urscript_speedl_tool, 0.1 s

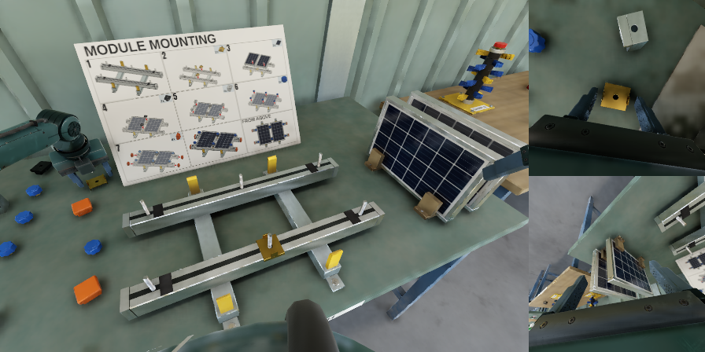R 409 250 269, 9 86 50, -99 1 14, 110. L -491 484 515, -19 96 22, 79 1 61, 66. Base. Head 8 43. Camera 509, 0 68 73, 100 0 0

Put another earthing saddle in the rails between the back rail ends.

speedl(in_tool([0.000, 0.000, 0.000, 0.00, 0.00, 0.00]), a=5) # right
rq_move(0) # right
speedl(in_tool([0.000, 0.000, 0.015, 0.00, 0.00, 0.00]), a=5) # left
rq_move(102) # left
set_base([0.000, 0.000, 0.00])
set_head([0.00, 0.00])
